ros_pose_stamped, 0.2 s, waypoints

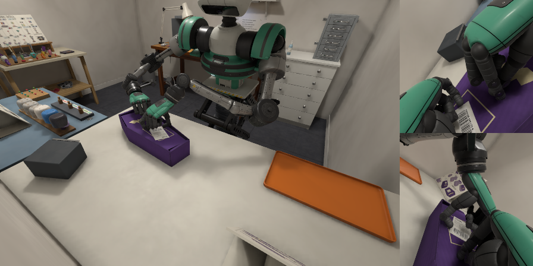R 512 -86 856, 20 52 -83, 31 77 56, 0, tips 8 50 121, 19 44 123, 6 44 70, -10 41 63, -22 40 57. L 536 -25 847, 11 0 -99, -90 42 -10, 32, tips 15 -14 109, 16 -79 110, 6 -44 74, -10 -40 66, -21 -39 60. Base. Camera 917 463 1272, -66 -47 -59, -59 80 3
right_pose: {position: {x: 0.5122, y: -0.0861, z: 0.8559}, orientation: {x: 0.180, y: 0.940, z: 0.286, w: 0.053}}
right_gripper: {position: 0.0000}
right_thumb: {thumb_x: 0.0083, thumb_y: 0.0501, thumb_z: 0.1210}
right_index: {index_x: 0.0185, index_y: 0.0442, index_z: 0.1232}
right_middle: {middle_x: 0.0061, middle_y: 0.0438, middle_z: 0.0702}
right_ring: {ring_x: -0.0100, ring_y: 0.0410, ring_z: 0.0626}
right_little: {little_x: -0.0215, little_y: 0.0401, little_z: 0.0568}
left_pose: {position: {x: 0.5358, y: -0.0248, z: 0.8472}, orientation: {x: -0.538, y: 0.841, z: -0.031, w: 0.047}}
left_gripper: {position: 0.0317}
left_thumb: {thumb_x: 0.0151, thumb_y: -0.0145, thumb_z: 0.1089}
left_index: {index_x: 0.0156, index_y: -0.0787, index_z: 0.1095}
left_middle: {middle_x: 0.0061, middle_y: -0.0436, middle_z: 0.0740}
left_ring: {ring_x: -0.0097, ring_y: -0.0399, ring_z: 0.0660}
left_little: {little_x: -0.0213, little_y: -0.0389, little_z: 0.0598}
base: {forward: 0.0000, left: 0.0000, turn_left: 0.000}

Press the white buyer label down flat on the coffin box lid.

right_pose: {position: {x: 0.5136, y: -0.0865, z: 0.8493}, orientation: {x: 0.178, y: 0.941, z: 0.283, w: 0.048}}
right_gripper: {position: 0.0001}
right_thumb: {thumb_x: 0.0150, thumb_y: 0.0494, thumb_z: 0.1217}
right_index: {index_x: 0.0191, index_y: 0.0396, index_z: 0.1212}
right_middle: {middle_x: 0.0060, middle_y: 0.0440, middle_z: 0.0693}
right_ring: {ring_x: -0.0095, ring_y: 0.0412, ring_z: 0.0620}
right_little: {little_x: -0.0212, little_y: 0.0401, little_z: 0.0569}
left_pose: {position: {x: 0.5374, y: -0.0254, z: 0.8402}, orientation: {x: -0.539, y: 0.841, z: -0.029, w: 0.046}}
left_gripper: {position: 0.0269}
left_thumb: {thumb_x: 0.0160, thumb_y: -0.0187, thumb_z: 0.1067}
left_index: {index_x: 0.0160, index_y: -0.0750, index_z: 0.1076}
left_middle: {middle_x: 0.0061, middle_y: -0.0437, middle_z: 0.0739}
left_ring: {ring_x: -0.0098, ring_y: -0.0400, ring_z: 0.0657}
left_little: {little_x: -0.0209, little_y: -0.0391, little_z: 0.0595}
base: {forward: 0.0002, left: 0.0002, turn_left: 0.001}
